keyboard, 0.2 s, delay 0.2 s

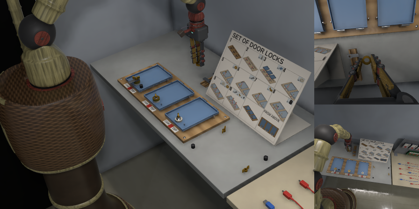R 85 1045 1676, 1 100 0, -49 0 87, 29. Base. Camera 1959, -6 61 79, 99 10 0

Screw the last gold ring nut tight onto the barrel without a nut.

> a15 r1 s45 q21 x29
